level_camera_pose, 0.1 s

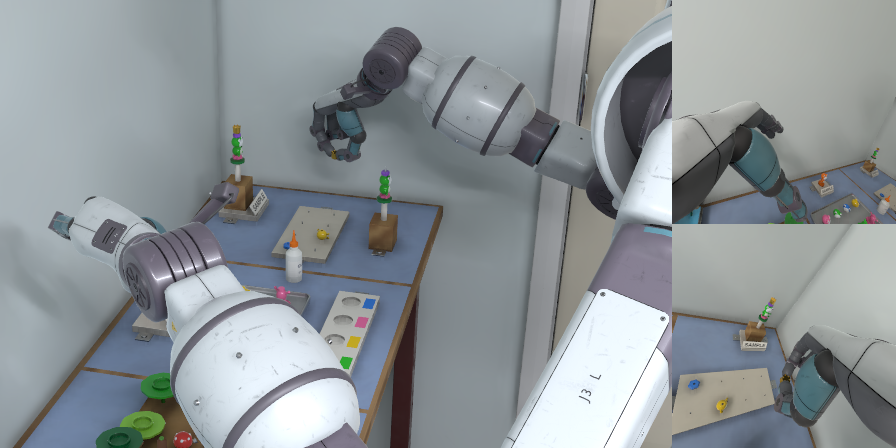R 15 822 1908, 0 100 2, -64 -2 77, 1, tips 24 42 133, 27 71 135, 9 55 79. L -232 633 1187, 6 63 77, 90 29 -31, 119, tips 21 13 152, 30 -130 154, 6 -130 154. Base. Camera 1762, 1 45 89, 100 -2 0
R504705727500600502436498577001t500500500i500500500m500500500 L442658547506563577590529469119t500500500i500500500m500500500 B500500500

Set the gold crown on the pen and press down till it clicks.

R510701722500600501424499565000t501508497i502491496
